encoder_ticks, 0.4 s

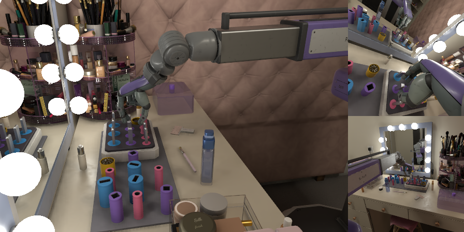R joints -6 88 193 -25 -58 41, 827 30 133, 1 -4 -100, 89 -46 3, 30, tips 15 25 122, 24 71 123, 7 70 123, -8 31 77, -18 32 68. Torso joints 612. Camera 816 745 447, -13 -91 -40, -99 14 0
1975,3053,193,1760,1387,2511,30,15,25,122,24,71,123,7,70,123,-8,31,77,-18,32,68,612

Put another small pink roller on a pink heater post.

1914,3031,237,1774,1409,2518,30,15,25,122,24,70,123,7,70,123,-8,31,78,-18,32,71,612
